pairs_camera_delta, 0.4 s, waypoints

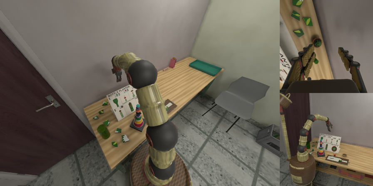R -227 -160 943, -23 26 94, -37 -91 16, 68. Base. Camera 891, 0 -71 -70

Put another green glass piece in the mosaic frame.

position x=-101 y=+2 z=+42 rotation rx=+2.5 ry=-6.2 rz=-8.8 | base forward=+0 left=+0 turn_left=+0.0
